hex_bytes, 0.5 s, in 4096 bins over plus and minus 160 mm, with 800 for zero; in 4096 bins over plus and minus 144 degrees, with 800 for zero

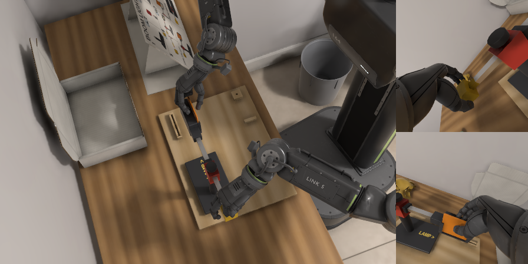R -93 1070 627, 7 90 -42, -97 -4 -25, 16, tips 13 25 104, 20 54 106, 5 54 105, -9 34 51, -19 34 47. L -5 1105 352, -8 95 -29, 91 19 37, 46, tips 12 -10 105, 20 -69 106, 5 -69 105, -8 -34 53, -18 -33 47. Base. Camera 1289, -6 89 46, 100 7 0

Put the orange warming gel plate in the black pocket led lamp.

7596E248A8008008003497FD6B78027FF93E8018019378018028008208087F482274491A4F180080080021280189780080076D8008007688018008008007FB7FD80D800800800
